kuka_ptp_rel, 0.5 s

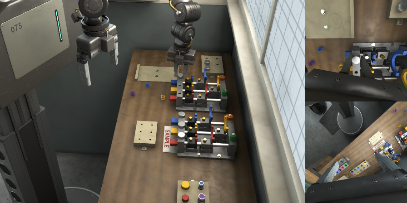R joints 134 -5 -96 119 -57 32 -138, 312 42 406, 0 0 -100, 0 100 0, 110. L joints 29 87 -59 111 -63 -13 34, 296 557 83, -1 0 -100, 97 25 0, 26. Torso joints 877. Base. Camera 875 -577 964, -42 65 -63, 84 54 0

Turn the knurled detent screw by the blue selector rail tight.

L: PTP_REL {A1 -0.07, A2 -0.07, A3 0.10, A4 0.10, A5 -0.19, A6 -0.20, A7 -23.45}
L: GRIP(0.0)
